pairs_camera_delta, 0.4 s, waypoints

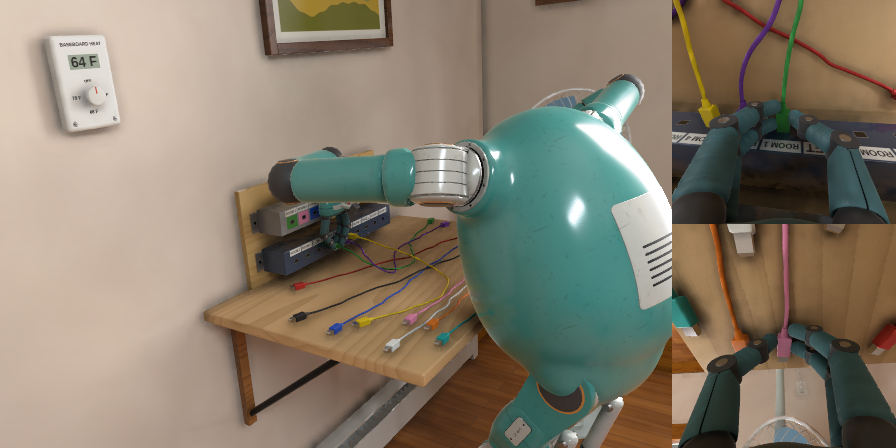R 557 14 1723, 14 91 38, -80 -12 59, 11, tips 0 -15 146, 12 13 147, -12 14 148. L -2 51 1576, 6 91 42, -63 36 -69, 8, tips 0 13 145, 12 -11 146, -12 -14 147. Base. Camera 553, -9 -96 -27

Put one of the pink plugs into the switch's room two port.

R: position x=+1 y=+1 z=+0 rotation rx=+0.0 ry=+0.0 rz=-0.1 grip=-11 thumb thumb_x=+0 thumb_y=+11 thumb_z=-4 index index_x=+0 index_y=-7 index_z=-2 middle middle_x=+0 middle_y=-10 middle_z=-4 | L: position x=+0 y=+0 z=+0 rotation rx=+0.0 ry=-0.6 rz=-0.5 grip=-8 thumb thumb_x=+0 thumb_y=-16 thumb_z=-7 index index_x=+0 index_y=+10 index_z=-4 middle middle_x=+0 middle_y=+13 middle_z=-5 | base forward=+0 left=+0 turn_left=+0.0
